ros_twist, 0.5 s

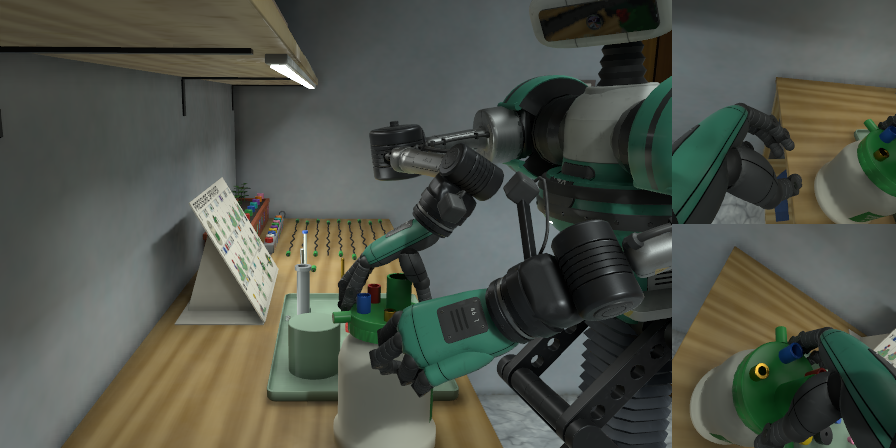R 413 98 187, -3 -2 -100, 92 -40 -2, 96, tips 13 -11 123, 22 106 123, 4 106 125, -13 101 122, -28 101 104. L 433 283 212, -4 -72 -69, -100 -1 7, 27, tips 15 -26 124, 24 -68 125, 6 -68 125, -10 -41 66, -21 -39 60. Base. Camera 622 859 474, -17 -96 -20, -98 17 1

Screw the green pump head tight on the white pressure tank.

right_twist: {linear: {x: -0.001, y: 0.001, z: 0.001}, angular: {x: 0.01, y: -0.03, z: -0.68}}
right_gripper: {position: 0.086}
right_thumb: {thumb_x: 0.000, thumb_y: 0.000, thumb_z: 0.000}
right_index: {index_x: 0.000, index_y: 0.000, index_z: 0.000}
right_middle: {middle_x: 0.000, middle_y: 0.000, middle_z: 0.000}
right_ring: {ring_x: 0.000, ring_y: 0.000, ring_z: 0.000}
right_little: {little_x: 0.000, little_y: 0.000, little_z: 0.000}
left_twist: {linear: {x: 0.000, y: 0.000, z: 0.000}, angular: {x: 0.00, y: 0.00, z: 0.00}}
left_gripper: {position: 0.027}
left_thumb: {thumb_x: 0.000, thumb_y: 0.000, thumb_z: 0.000}
left_index: {index_x: 0.000, index_y: 0.000, index_z: 0.000}
left_middle: {middle_x: 0.000, middle_y: 0.000, middle_z: 0.000}
left_ring: {ring_x: 0.000, ring_y: 0.000, ring_z: 0.000}
left_little: {little_x: 0.000, little_y: 0.000, little_z: 0.000}
cmd_vel: {linear: {x: 0.000, y: 0.000}, angular: {z: 0.000}}
